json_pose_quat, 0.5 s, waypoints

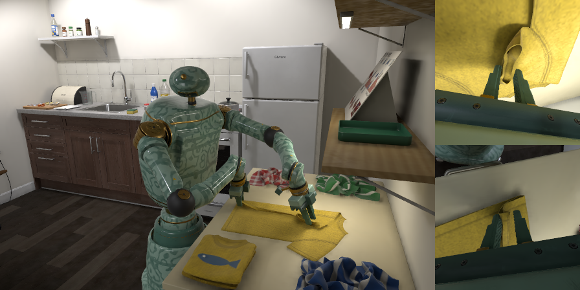R 352 19 793, -13 40 -91, -26 87 42, 22. L 652 32 792, 29 22 -93, 14 95 27, 22. Base. Camera 998 -1035 1392, -56 78 -27, 81 58 -2
{"right": {"position": [0.352, 0.019, 0.793], "rotation": [0.037, 0.141, -0.966, -0.212], "gripper": 0.022}, "left": {"position": [0.652, 0.032, 0.792], "rotation": [0.137, 0.090, 0.978, 0.126], "gripper": 0.022}, "base": [0.000, 0.000, 0.000]}

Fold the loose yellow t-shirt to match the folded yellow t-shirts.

{"right": {"position": [0.360, -0.008, 0.792], "rotation": [0.017, 0.146, -0.984, -0.096]}, "left": {"position": [0.643, 0.000, 0.796], "rotation": [0.130, 0.075, 0.988, 0.048]}}
